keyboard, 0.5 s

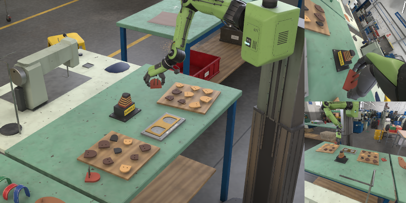R 3 1114 2149, -5 94 34, -100 -4 -5, 55, tips 12 5 124, 24 75 125, 6 76 125, -10 42 56. Base. Camera 1283, 0 49 87, 100 1 0

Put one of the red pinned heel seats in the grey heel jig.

> x15 B -23 -3 14.4
